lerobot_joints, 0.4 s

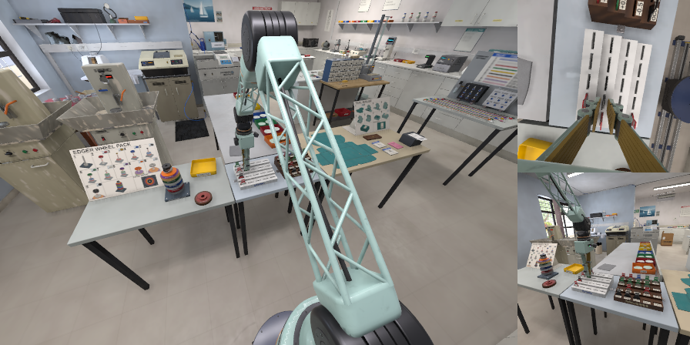R joints 2 51 87 0 42 89, 913 -31 94, 0 0 -100, -100 1 0, 18. Torso joints 148. Camera 60 182 786, 72 -25 -65, -33 -94 0
{"j1.pos": 2.0, "j2.pos": 51.0, "j3.pos": 86.8, "j4.pos": -0.3, "j5.pos": 42.1, "j6.pos": 88.5, "grip.pos": 10, "t1.pos": 148.2}

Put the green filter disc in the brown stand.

{"j1.pos": 2.0, "j2.pos": 51.0, "j3.pos": 86.8, "j4.pos": -0.3, "j5.pos": 42.0, "j6.pos": 88.5, "grip.pos": 0, "t1.pos": 148.2}
